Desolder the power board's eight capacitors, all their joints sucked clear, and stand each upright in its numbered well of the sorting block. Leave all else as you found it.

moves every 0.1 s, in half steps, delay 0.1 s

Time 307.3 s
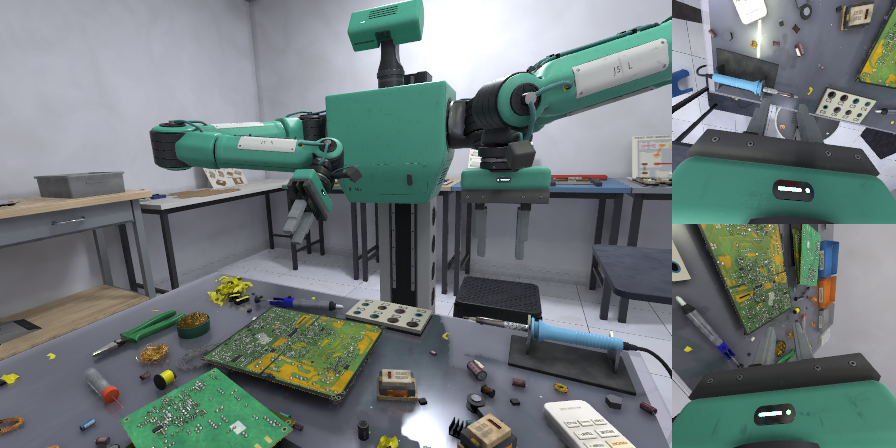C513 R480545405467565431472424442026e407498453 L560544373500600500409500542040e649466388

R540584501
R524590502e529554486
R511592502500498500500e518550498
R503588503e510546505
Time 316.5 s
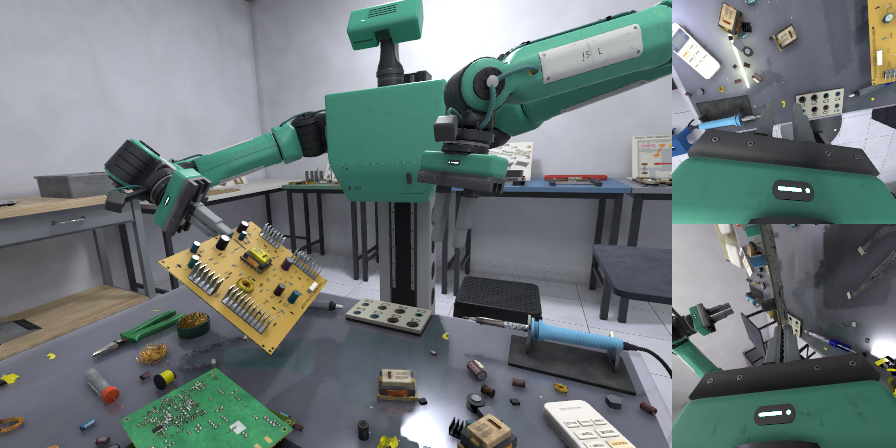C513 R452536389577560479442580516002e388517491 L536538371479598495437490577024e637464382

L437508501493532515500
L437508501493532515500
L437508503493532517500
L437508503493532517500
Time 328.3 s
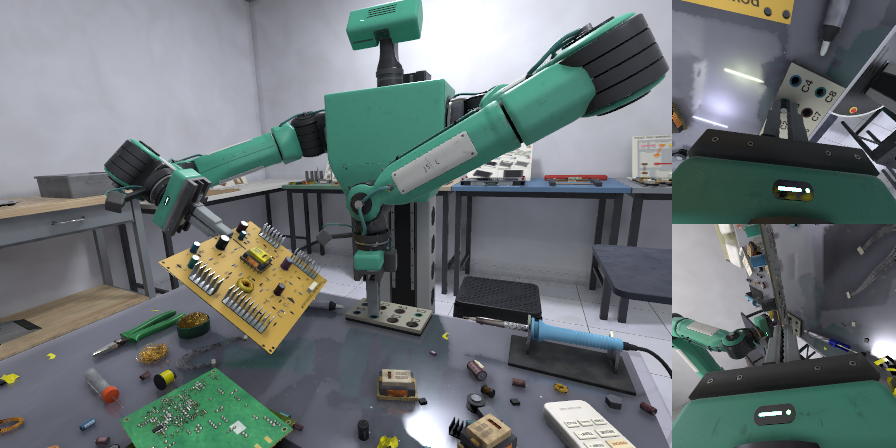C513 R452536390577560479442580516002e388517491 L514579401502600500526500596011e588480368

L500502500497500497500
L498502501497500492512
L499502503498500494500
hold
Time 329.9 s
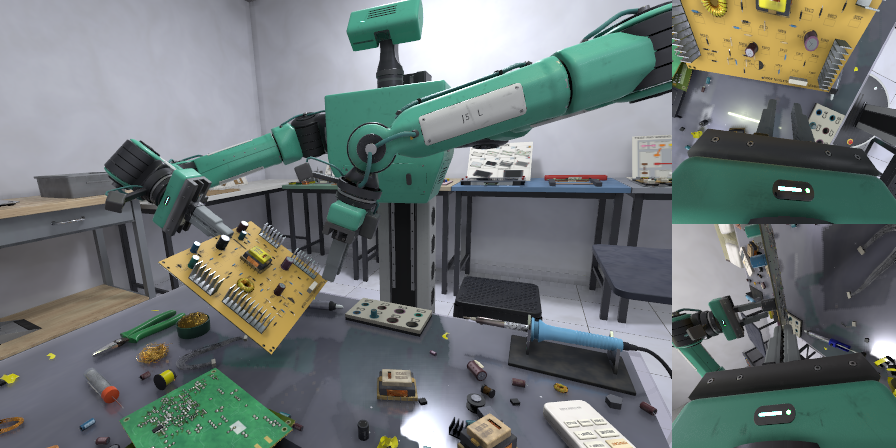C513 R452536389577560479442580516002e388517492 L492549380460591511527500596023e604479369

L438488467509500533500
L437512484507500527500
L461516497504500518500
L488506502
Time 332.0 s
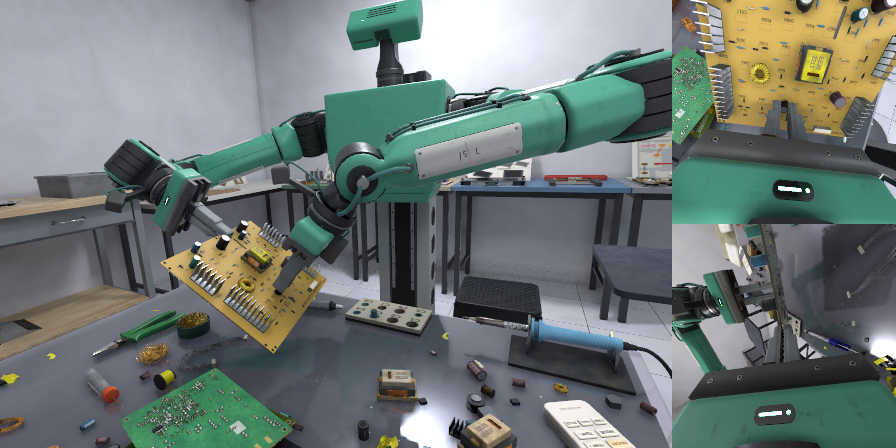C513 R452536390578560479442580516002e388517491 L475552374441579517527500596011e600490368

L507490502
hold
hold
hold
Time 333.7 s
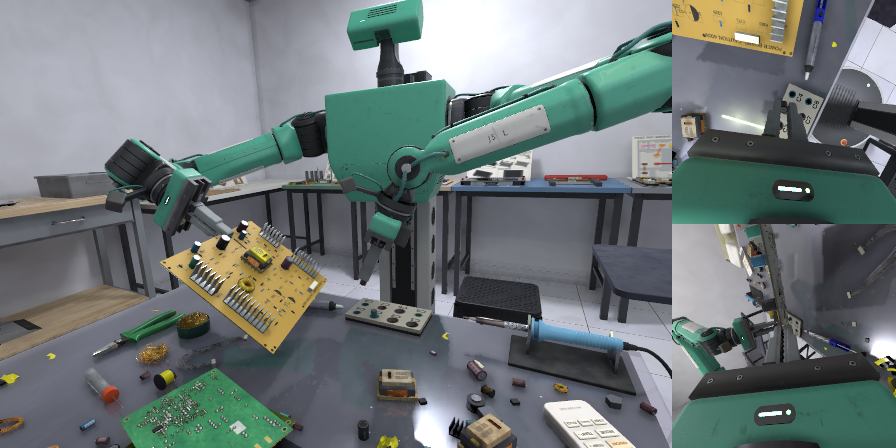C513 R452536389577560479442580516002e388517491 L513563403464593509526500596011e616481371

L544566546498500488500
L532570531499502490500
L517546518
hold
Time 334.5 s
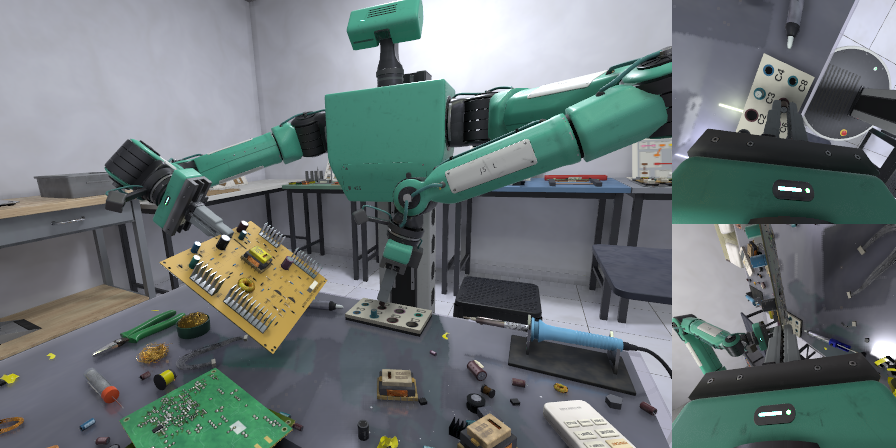C513 R452536390577560479442580516002e388517492 L519577410470595509527500596011e614489370

L499508503
L503508501
hold
L506504500499498498500
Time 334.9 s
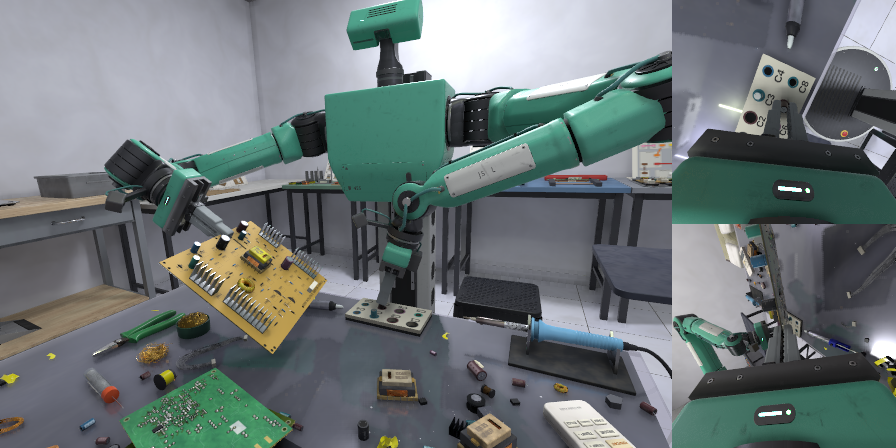C513 R452536390577560479442580516002e388517492 L519578410470595508527500596011e614490370

L505504502495500487500
Re501502497 L501502502491500474500e428474489
L499504503490500465500
L499506503491500467500
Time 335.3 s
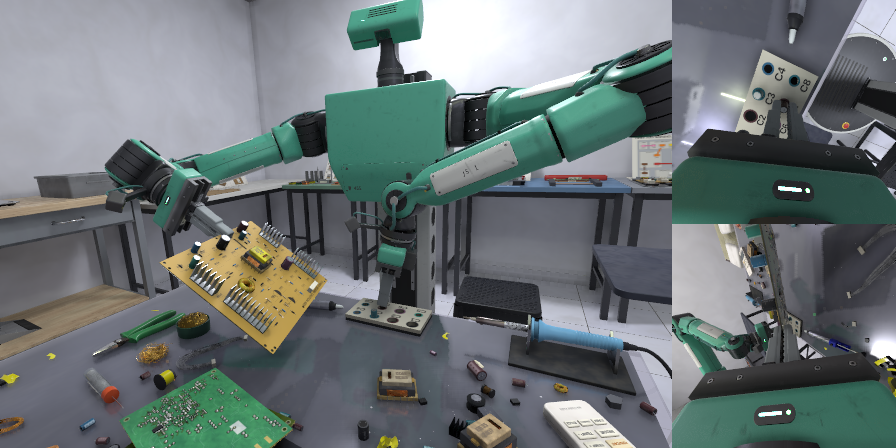C513 R452536390577560479442580516002e388517492 L519579410486599504527500596011e601487368

L499502503493500481500
L501500502498500494500
L503500501
hold
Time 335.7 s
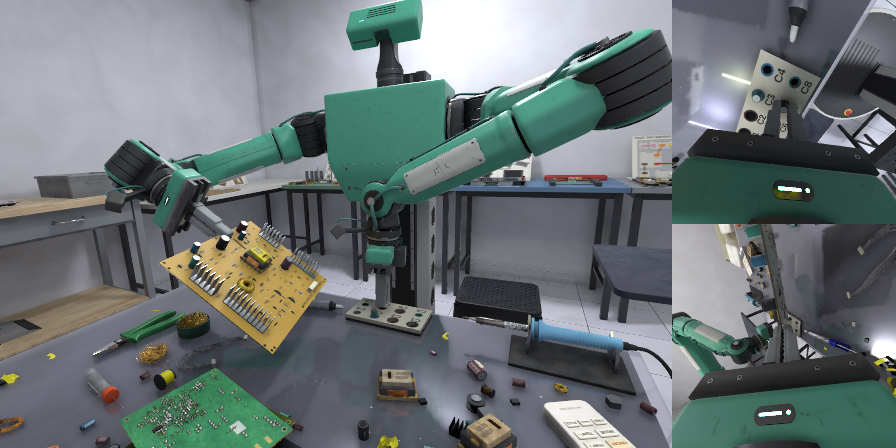C513 R452536390577560479442580516002e388517491 L519580410495600501527500596011e594485368

L503500501499500498500
L501502502498500494500
L501504502497500492512
L501504502498500494500
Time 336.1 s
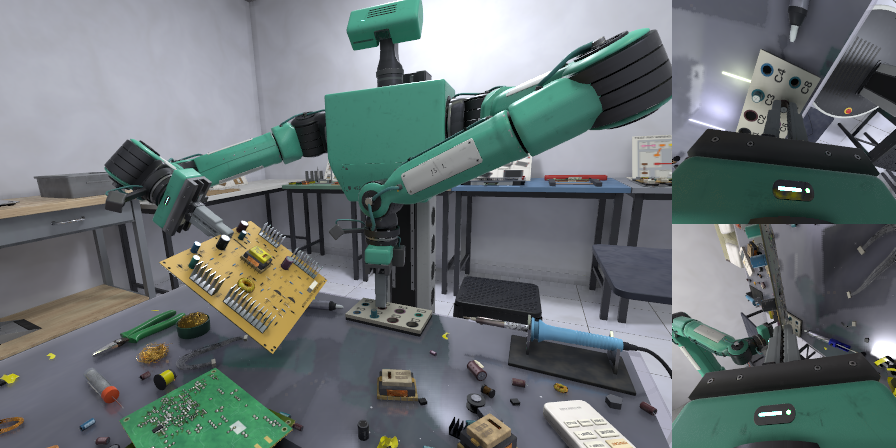C513 R452536390577560479442580516002e388517492 L519580410499600500527500596012e591485368

hold
hold
L500492500501500502505
L490460495503500508500
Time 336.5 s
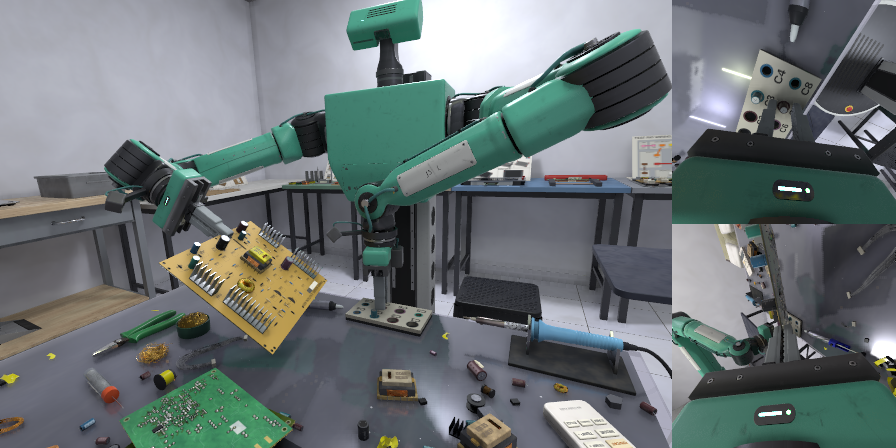C513 R452536390577560479442580516002e388517492 L519580410500600500527500596028e591485368

L476426487503500514500e530462502
L463414479505500521500e539458503
L450420473509500526500
L440426466510500530500
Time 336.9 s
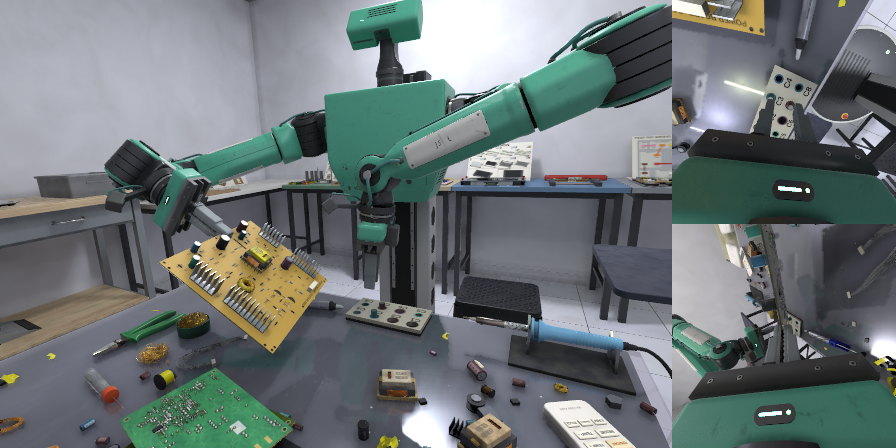C513 R452536390577560479442580516002e388516492 L510563406485599504527500596028e599477369

L436430463509500531500
L434432463509498533500
L433434464509498533500
L433438466509500533500e513512500
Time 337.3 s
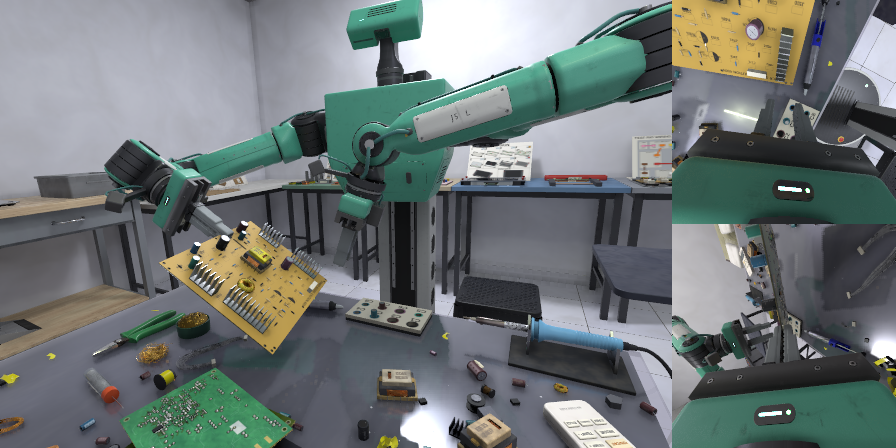C513 R452536390577560479442580516002e388516492 L496548397462592511526500596028e605478369

L432446468509500533500e504518499
L430478480509500531500e488536496
L434508493507500527500e477544495
L458514500
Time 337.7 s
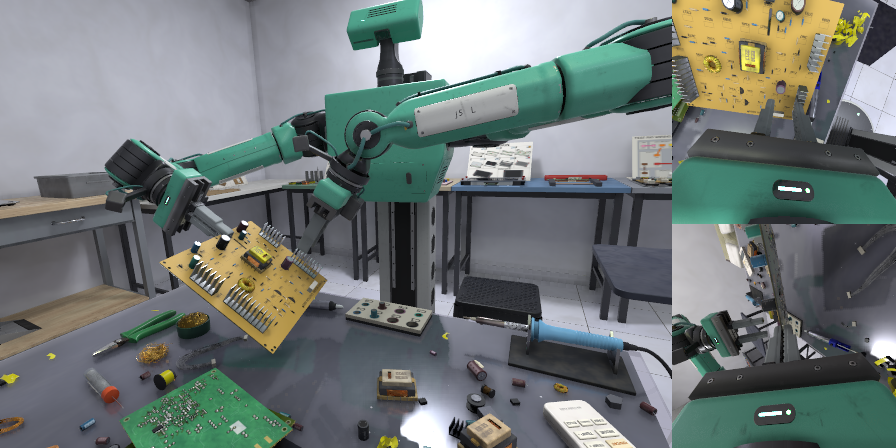C513 R452536390577560479442580516002e388517491 L481543392443580517527499596028e603484369

L488504502502500506500
hold
hold
hold
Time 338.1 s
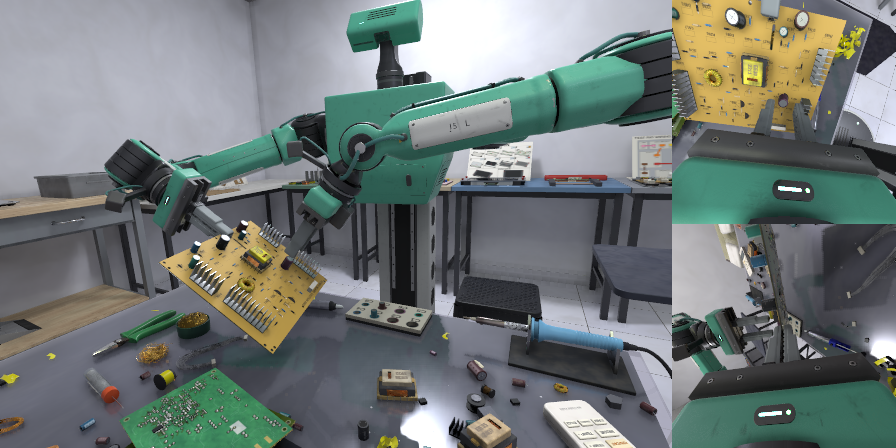C513 R452536390577560479442580516002e388517491 L479543392441579517527499596028e602485368

hold
L501500502
L503502501
L503500501
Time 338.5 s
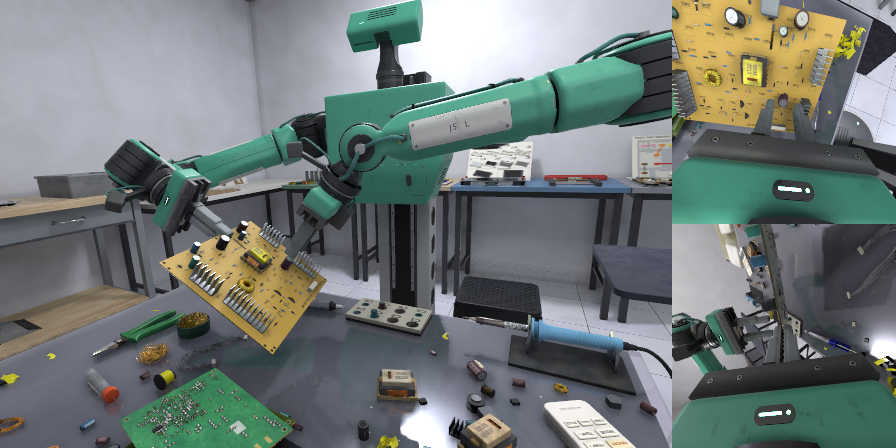C513 R452536390577560479442580516002e388517491 L479544392441579517527499596028e602485368

hold
hold
hold
L493512505
L487524505
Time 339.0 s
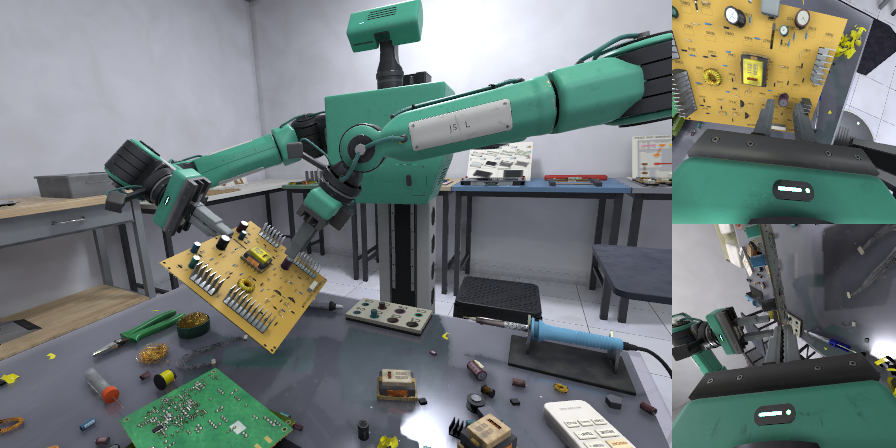C513 R452536390577560479442580516002e388517491 L478545392441579517527499596028e601486368

L489520504
L495508504
hold
hold
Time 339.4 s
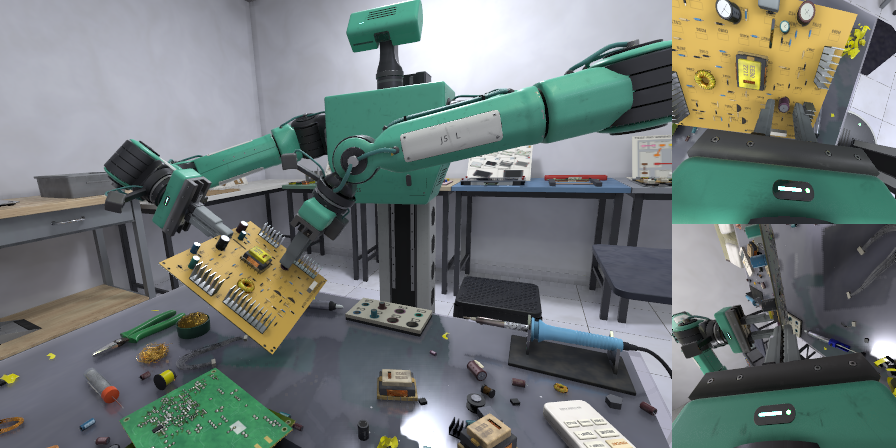C513 R452536390577560479442580516002e388517491 L476548393441579517527499596028e599488368

hold
L501498502500500500472
hold
L503498501
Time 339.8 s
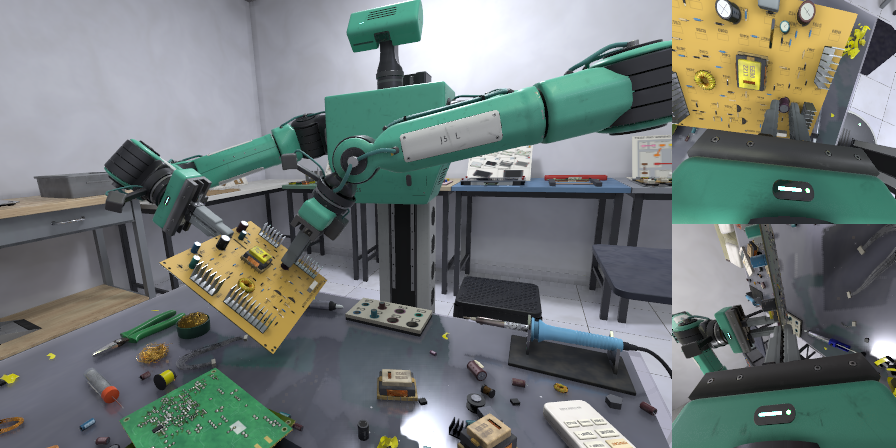C513 R452536390577560479442580516002e388517491 L476548393441579517527499596015e599488368

hold
L504496501
L508490499
L508488499
hold
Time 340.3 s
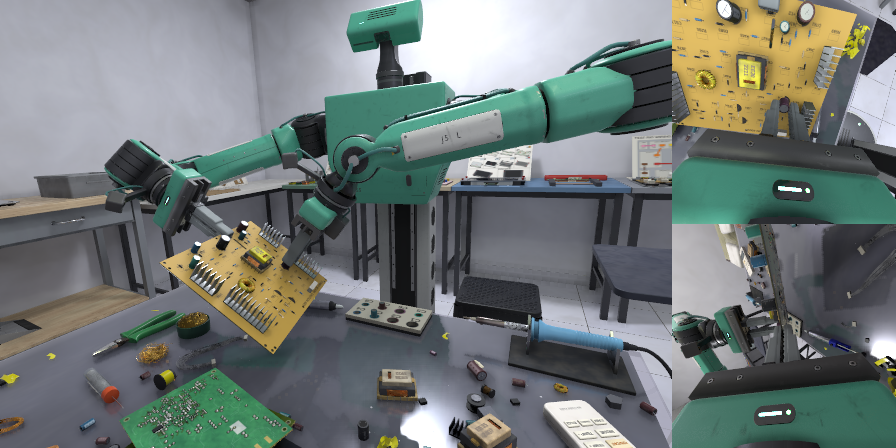C513 R452536390577560479442580516002e388517491 L477547393441579517527499596014e600487368

hold
L503498501
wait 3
L503496501
hold
hold
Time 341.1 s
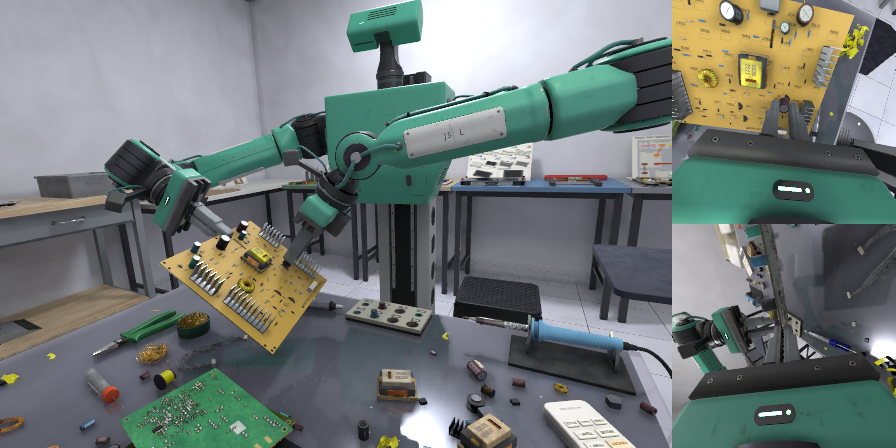C513 R452536390577560479442580516002e388517491 L477547392441579517527499596014e600487368

hold
L535476498499500496500
L571458497497500492500e558466508
L592480508495500487500
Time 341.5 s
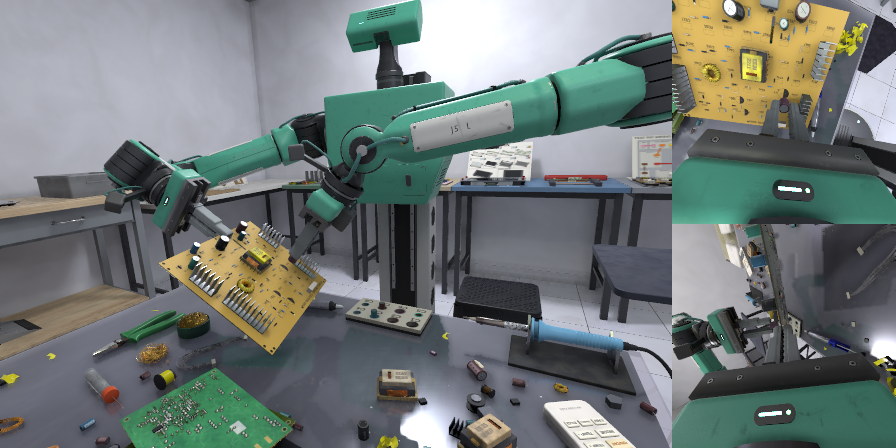C513 R452536389577560479442580516002e388517491 L484542392443580516527499596014e607483369

L596520522494500483500
L592544527493500481500
L590552528495500480500
L589556531496500482500e537504510
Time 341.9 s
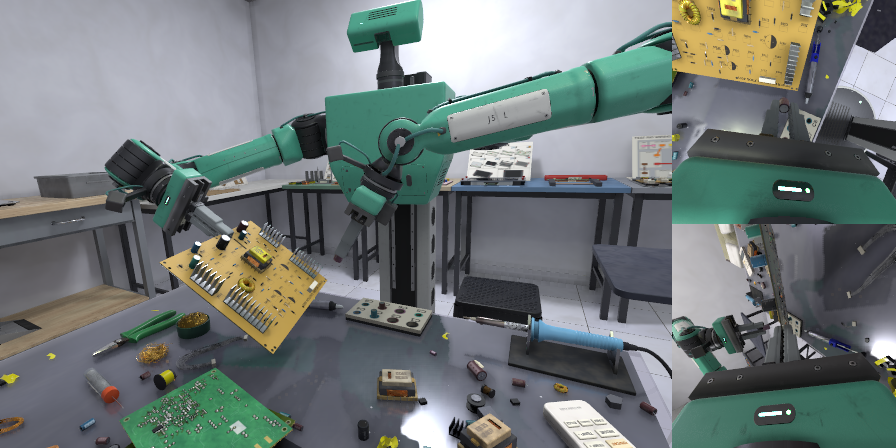C513 R452536390577560479442580516002e388517491 L504550397454588513526500597014e619482372

L585558532494500483500
L583562531494500483500
L577568528496500482500
L560576521497500486500
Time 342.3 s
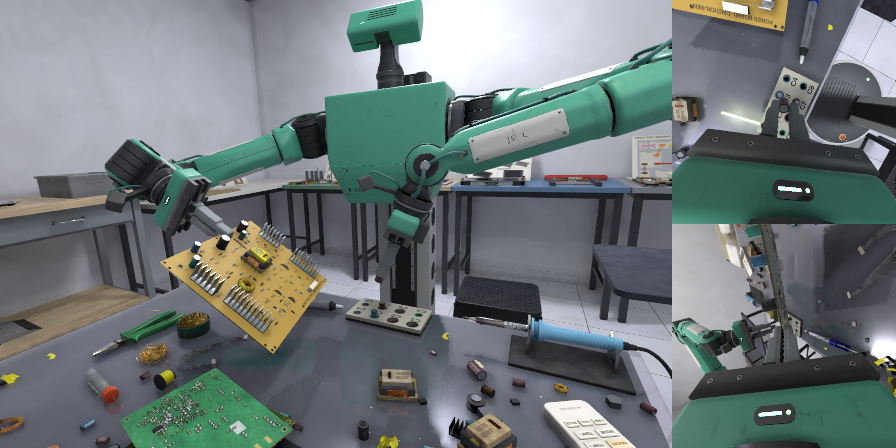C513 R452536390577560479442580516002e388517491 L522564403465593509526500597014e627485374

L544580517497502491500
L524552509498500494500
L508516504
hold
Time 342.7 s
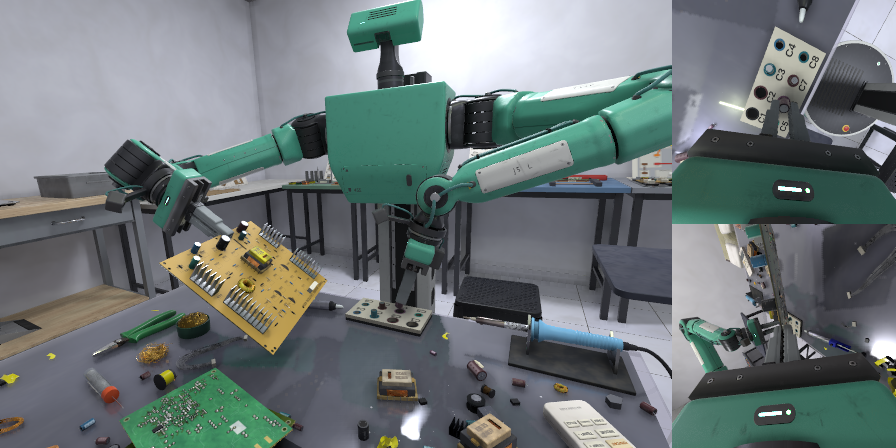C513 R452536389577560479442580516002e388517491 L528576405470595508526500597014e628491374

hold
L501498502
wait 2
L498498501
Le490494497
L501500502
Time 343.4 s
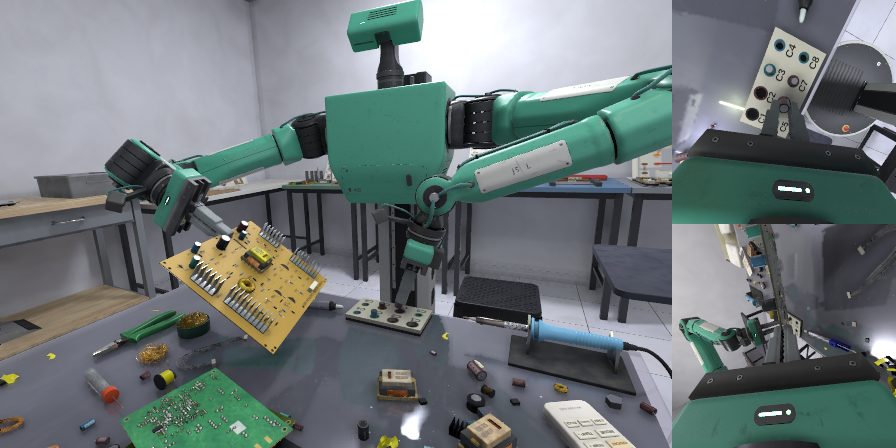C513 R452536389577560479442580516002e388518491 L528575405470595508526500597014e627491374

hold
hold
L503504501
L503510503
L501510502
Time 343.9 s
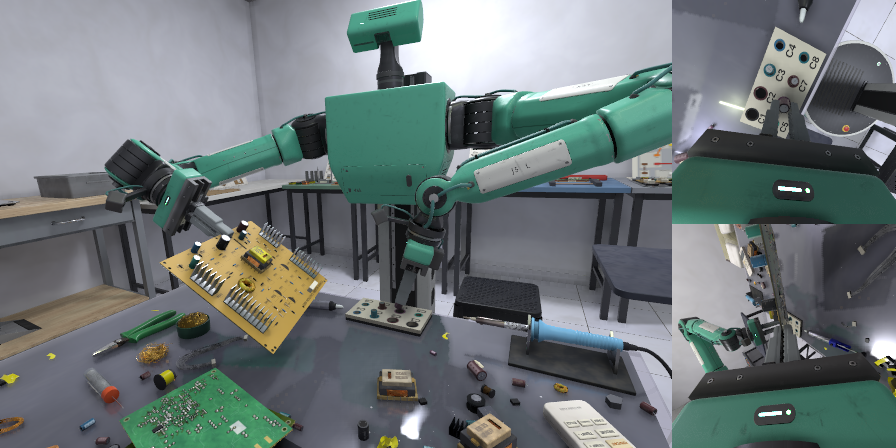C513 R452536390577560479442580516002e388518491 L528576405470595508526500597014e627491374

L501508502
L504504501
L506502500499500498500
L503502501495500487500
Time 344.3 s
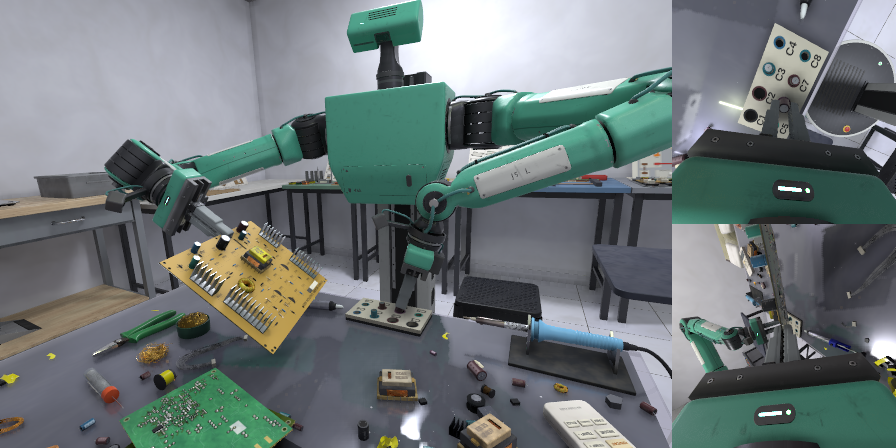C513 R452536390577560479442580516002e388518491 L528578405470595508526500597014e627492374

L499500503491500474500
L496504501491502467500
L495504504491502467500
L497502503493500479500
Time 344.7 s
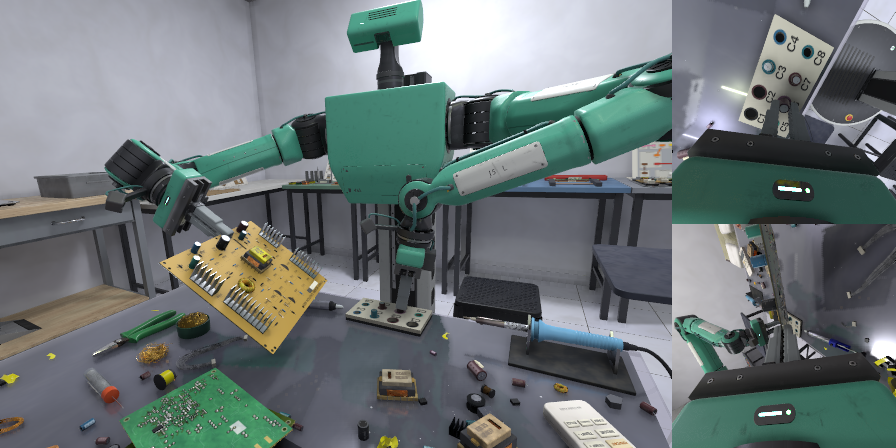C513 R452536389577560479442580516002e388518491 L528579405489599503527500596014e610489369

hold
hold
hold
L501500502499500496500
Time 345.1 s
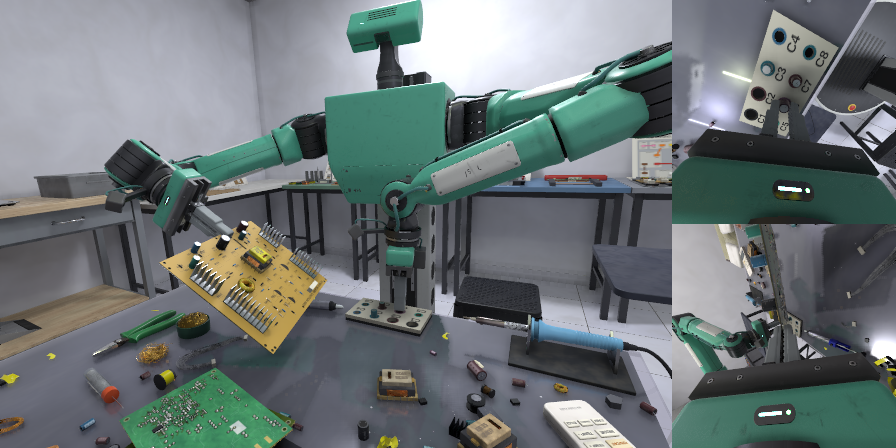C513 R452536390577560479442580516002e388518491 L527579406495600501526500596014e608489369

L501502502497500491512
hold
L501502502
L503500501500500500500
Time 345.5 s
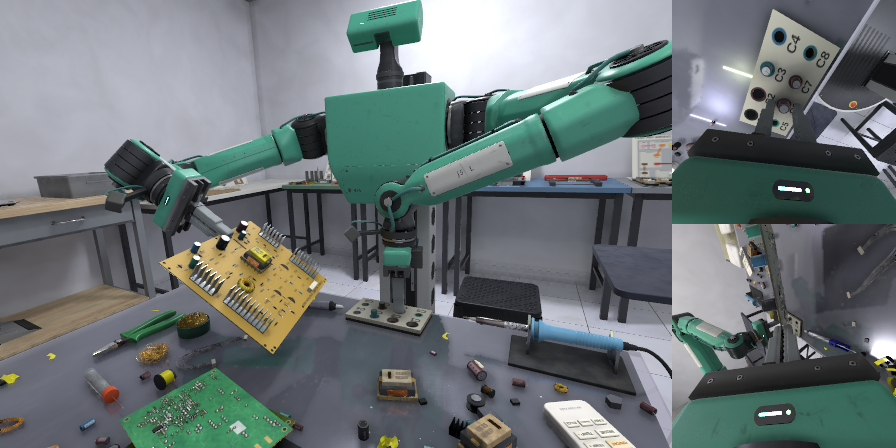C513 R452536390577560479442580516002e388518491 L527580406500600500526500596026e604488369

L500492500500500500496
L485462493502500506500e503478503
L467432484503500509500e511462502
L452426476505500513500e503462503
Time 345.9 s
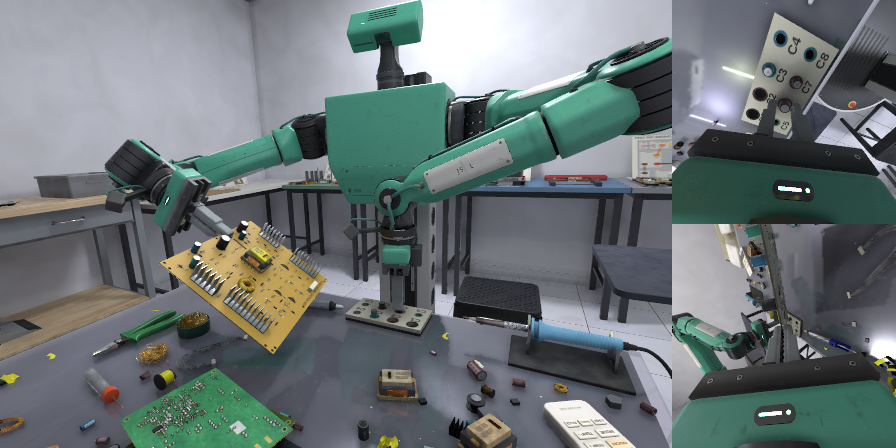C513 R452537390577560479442580516002e388518491 L525575404497600501526500596022e605484369

L439432470505500515500e496472501
L433440466505500515500
L431446465506500517500
L427446462504498518500
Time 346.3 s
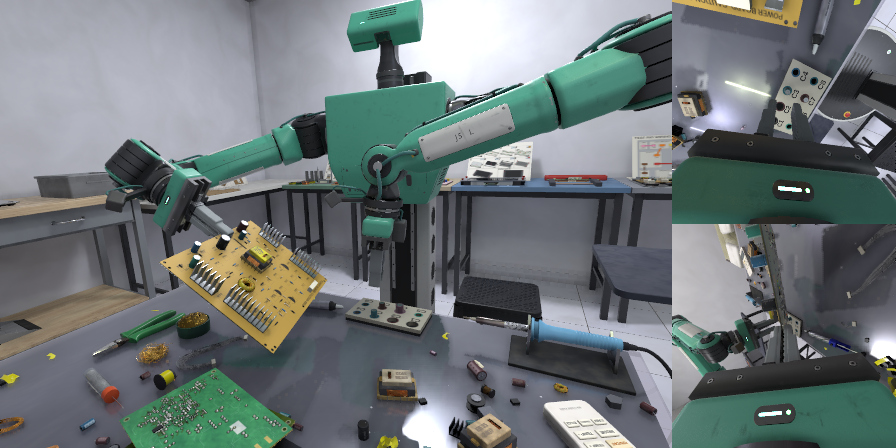C513 R452536390577560479442580516002e388517491 L511560397486599504526499596022e604479369

L430446463504498518500
L430446463504500518500
L428448463504500518500e472496499
L427450462504500518500e472494499
